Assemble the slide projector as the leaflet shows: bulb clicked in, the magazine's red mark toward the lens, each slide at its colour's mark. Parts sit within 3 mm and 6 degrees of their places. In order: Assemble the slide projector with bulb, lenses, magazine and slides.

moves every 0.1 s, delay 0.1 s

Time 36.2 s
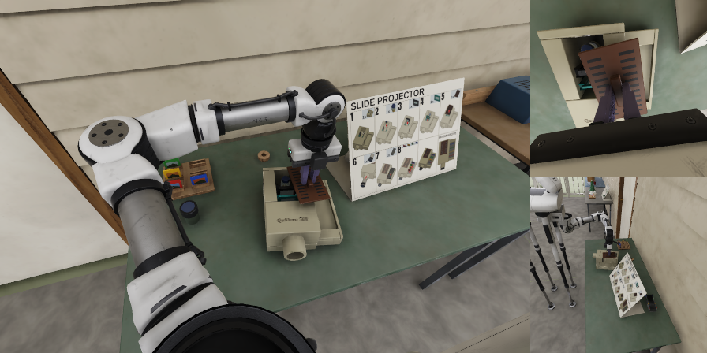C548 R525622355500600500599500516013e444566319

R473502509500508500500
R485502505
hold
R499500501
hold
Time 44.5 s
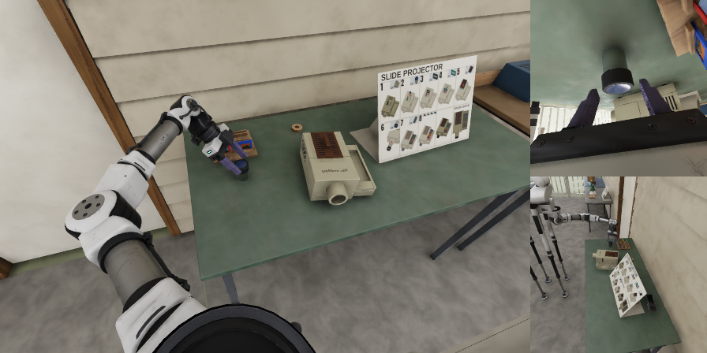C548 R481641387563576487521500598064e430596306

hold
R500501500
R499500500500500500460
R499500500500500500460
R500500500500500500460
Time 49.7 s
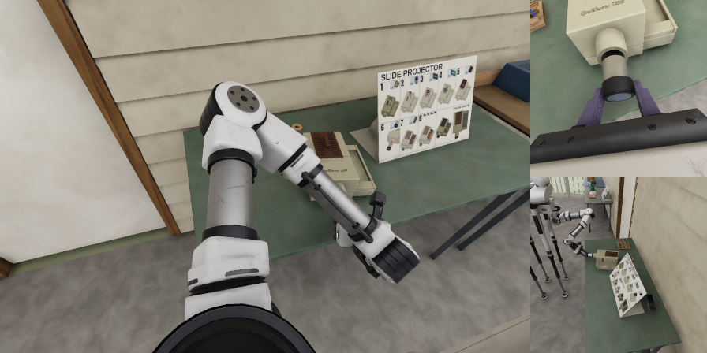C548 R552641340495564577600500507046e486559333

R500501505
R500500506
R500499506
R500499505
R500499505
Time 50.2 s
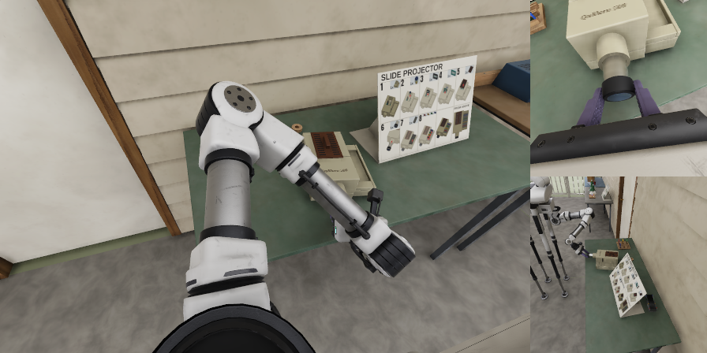C548 R552641343495564577600500507046e485559333

R499500506
R499500506
R499500506
R500499505
R500500505
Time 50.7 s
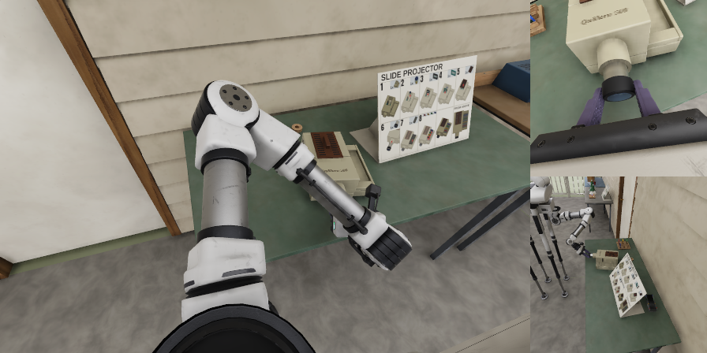C548 R551641346495564577600500507046e483559333

R500500505
R499500506
R500499506
R500499505
R500500505
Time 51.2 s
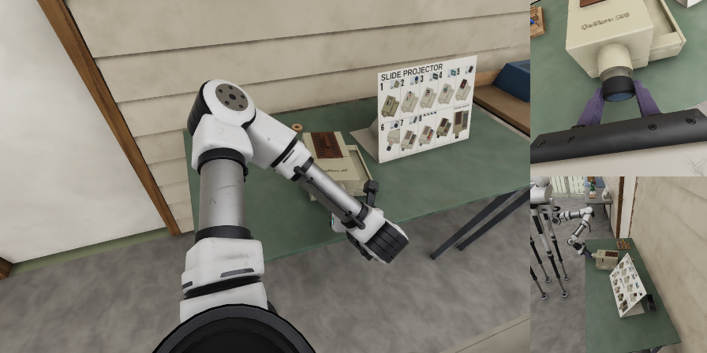C548 R551641349495564577600500506046e482558332

R499500506
R499500505
R500499504
R500499503
hold
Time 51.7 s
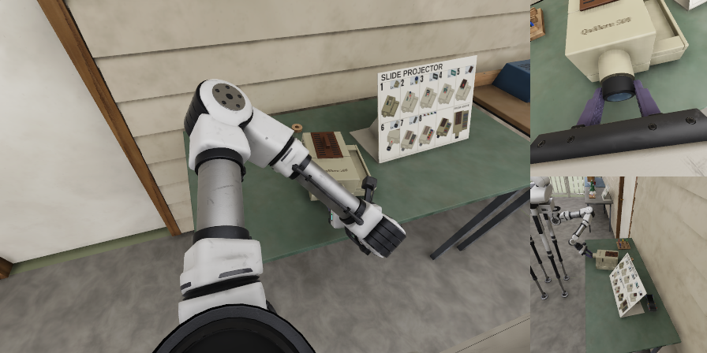C548 R551641351495564577600500507046e481558332

R500500501
hold
R500500501500500500511
hold
hold
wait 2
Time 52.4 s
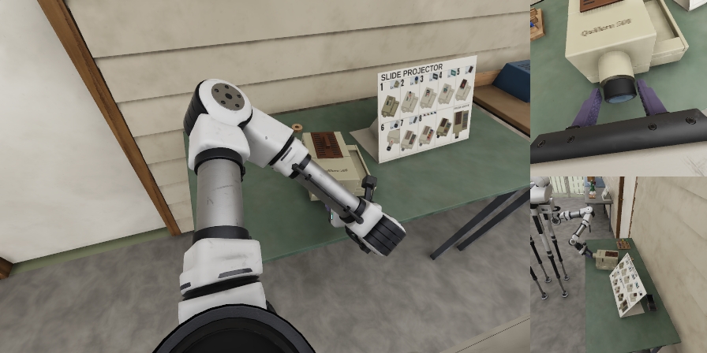C548 R551641351495564577600500507057e481558332

hold
R500494492e503494499
R501486485e504490498
R501478485e501487496
R500472491e498482493
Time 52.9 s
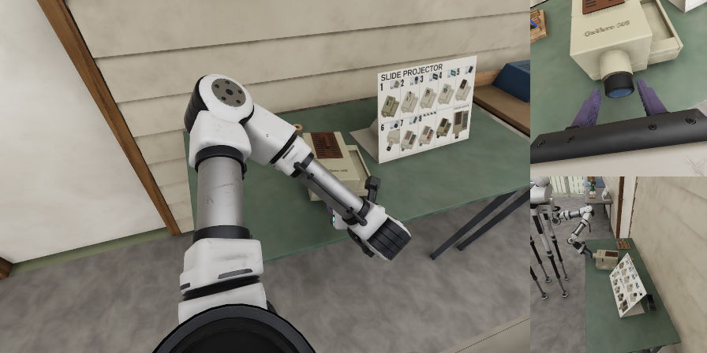C548 R551636347495564577600500506057e481555331

R500464495e489487493
R501458498e483493494
R500465500e486493494
R500477501e493491495
R500489501e497495497
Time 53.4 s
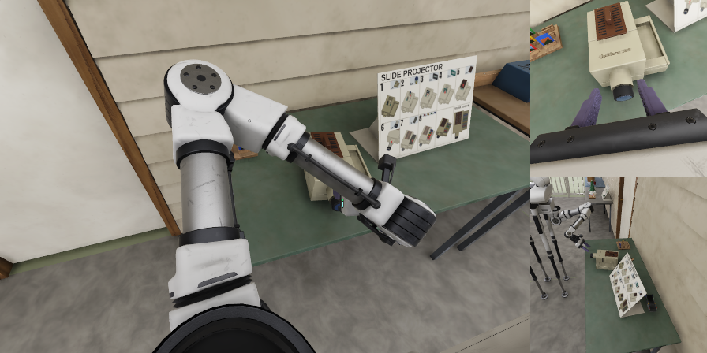C548 R551619345495564577600500506057e475548328

R500496501501499500500
hold
hold
hold
B501498500
B501496500
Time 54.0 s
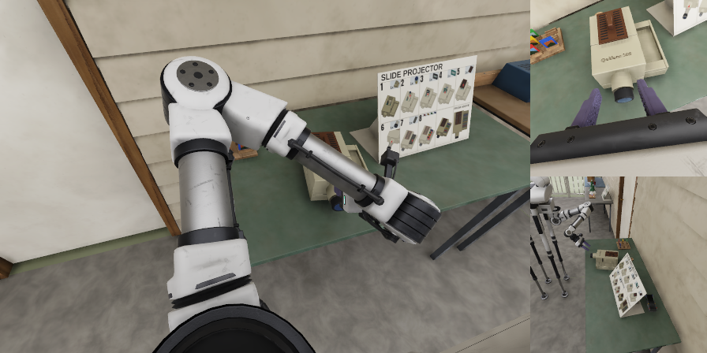C548 R551618346494563577600500507057e475548328

B502493500
B503490500
B504488500
B504485500
B505482500
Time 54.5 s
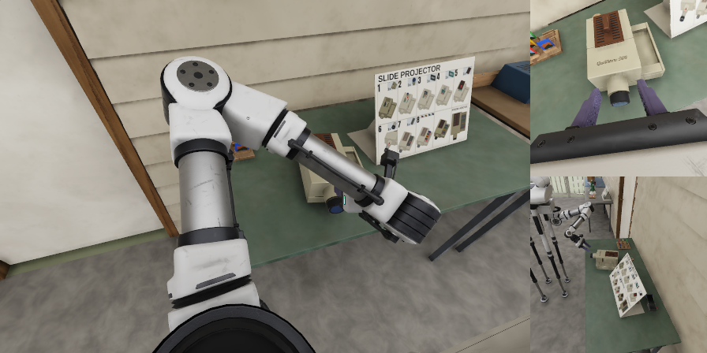C548 R551618346494563577600500507057e476548329

B506479500
B507477500
B508475500
B508472501
B509470501
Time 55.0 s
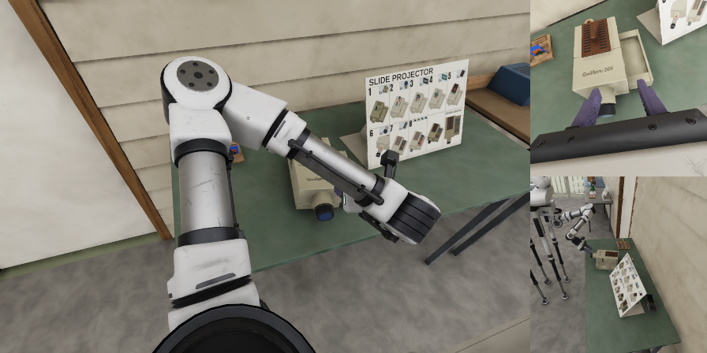C548 R551618346494563577600500507057e475548328

B509468500
B510466500
B510464500
B511462500
B512460500
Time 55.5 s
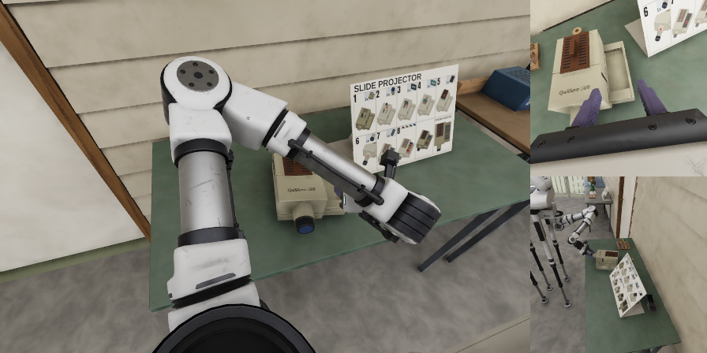C548 R551618346494563577600500507057e477548329

B512459501
B513458501
B513457500
B513455500
B513454500
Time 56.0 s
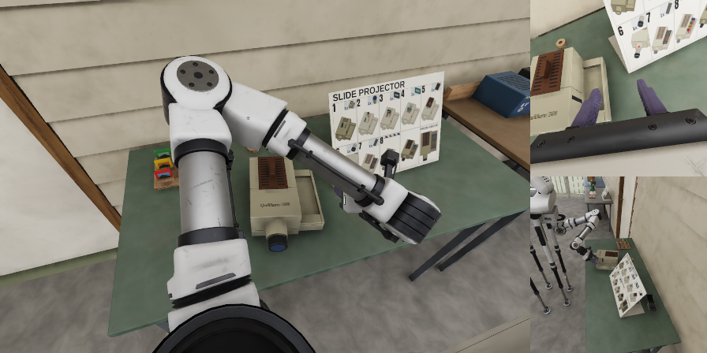C548 R551618346494563577600500507057e477548329

B513454500
B514454500
B514453501
B514452501
B514452500
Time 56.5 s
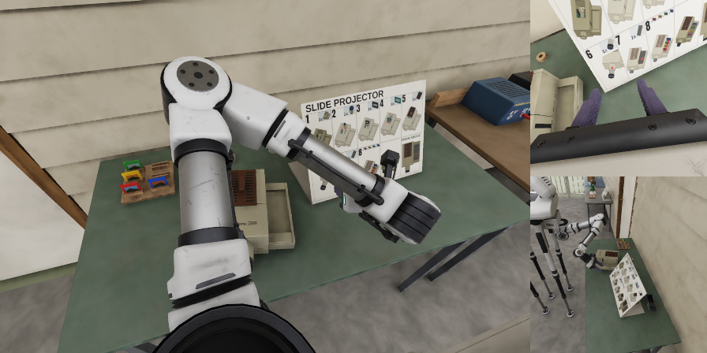C548 R551618346494563577600500507057e475548328

B514453500
B514454500
B513454500
B513454500
B513455501
